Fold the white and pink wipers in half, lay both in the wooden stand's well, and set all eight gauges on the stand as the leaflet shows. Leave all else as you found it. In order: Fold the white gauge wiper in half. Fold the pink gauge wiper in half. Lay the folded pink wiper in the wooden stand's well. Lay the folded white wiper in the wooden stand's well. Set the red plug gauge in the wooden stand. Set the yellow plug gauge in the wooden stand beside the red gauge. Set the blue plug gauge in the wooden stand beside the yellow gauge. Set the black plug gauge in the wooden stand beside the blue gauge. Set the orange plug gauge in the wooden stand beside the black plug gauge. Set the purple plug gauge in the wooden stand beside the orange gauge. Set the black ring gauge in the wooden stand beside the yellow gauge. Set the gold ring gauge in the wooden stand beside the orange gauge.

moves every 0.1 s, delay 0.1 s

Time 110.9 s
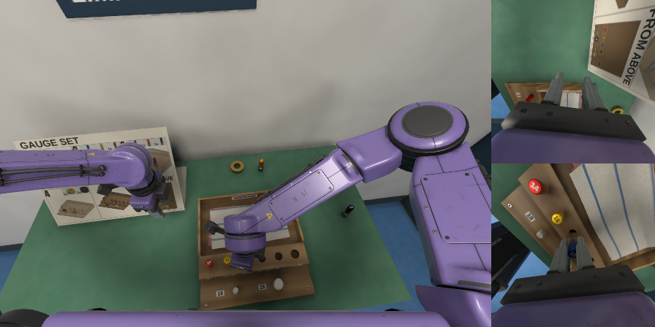C554 R500658285501600500522500598017e570563308 L440644314500600500505500600036e380549273 E500554

R500518500
R500520500
R501518501
R500514501
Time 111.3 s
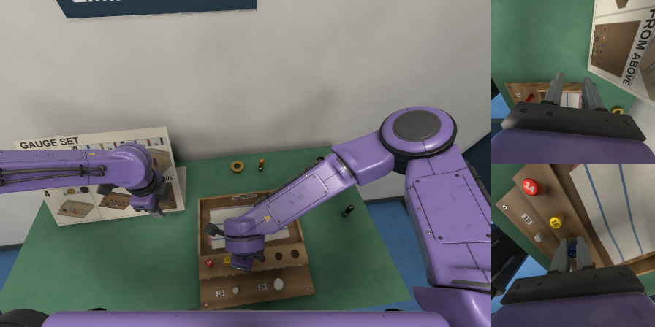C554 R500663285501600500522500598017e569566309 L441644314500600500505500600036e380549273 E500554

hold
R500504500500500500500
hold
hold
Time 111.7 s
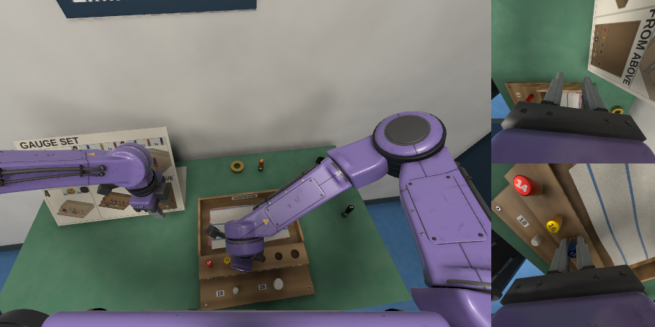C554 R500666285501600500522500598017e568568309 L440644314500600500505500600036e380549273 E500554

R500501500500500500519
hold
hold
hold
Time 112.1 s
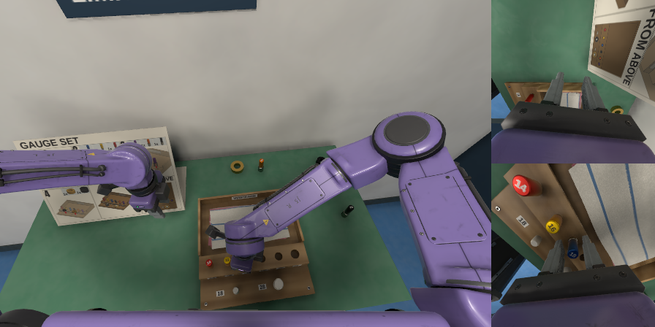C554 R500666285501600500522500598036e568568309 L441644314500600500505500600036e380549272 E500554

R501498500
R501493500
R501485500
R502472501
R505463502
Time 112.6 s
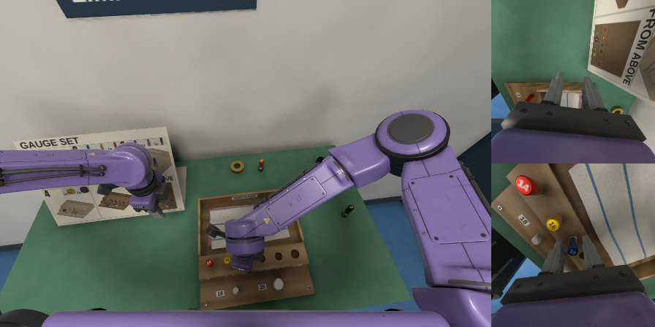C554 R500665285501600500522500598036e568567309 L441644314500600500505500600036e380549272 E500554

R517462507
R530469513
R547482521
R559492526
